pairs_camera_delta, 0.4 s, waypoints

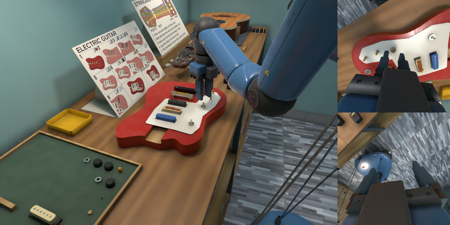R 492 -206 1016, 5 83 55, 74 -40 54, 94. L 124 -64 852, 4 83 55, -85 32 -42, 27. Base. Camera 529, -4 -83 -55

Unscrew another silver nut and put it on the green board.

R: position x=+0 y=+0 z=+0 | L: position x=+2 y=+34 z=+24 rotation rx=+0.4 ry=+0.8 rz=+0.6 | base forward=+0 left=+0 turn_left=+0.0
